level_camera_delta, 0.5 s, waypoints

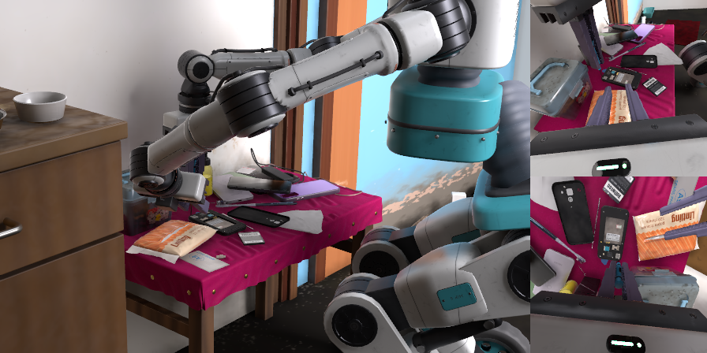R -142 630 1774, -3 100 -1, -72 -3 -69, 12. L -127 625 1651, 25 57 78, 95 0 -31, 30. Base. Camera 706, 1 32 95, 100 -2 0

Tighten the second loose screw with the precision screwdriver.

R501503500496624498488 L499500500500500500500
